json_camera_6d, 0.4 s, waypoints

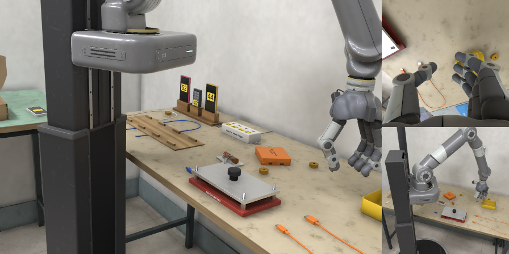R 373 84 931, -3 95 30, 99 0 13, 39, tips 0 -32 176, 30 30 178, 0 30 178, -30 30 178. Base. Camera 458, 5 -95 -30
{"arm": {"position": [0.373, 0.084, 0.931], "rotation": [-0.122, -0.302, 0.945, 0.992, -0.004, 0.126], "gripper": 0.039, "thumb": [0.000, -0.032, 0.176], "index": [0.030, 0.030, 0.178], "middle": [0.000, 0.030, 0.178], "ring": [-0.030, 0.030, 0.178]}, "base": [0.000, 0.000, 0.000]}

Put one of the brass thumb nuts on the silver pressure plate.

{"arm": {"position": [0.455, 0.085, 0.945], "rotation": [-0.746, -0.238, 0.622, 0.664, -0.200, 0.720], "gripper": 0.039, "thumb": [0.000, -0.032, 0.175], "index": [0.030, 0.030, 0.178], "middle": [0.000, 0.030, 0.179], "ring": [-0.030, 0.030, 0.178]}, "base": [0.000, 0.000, 0.000]}
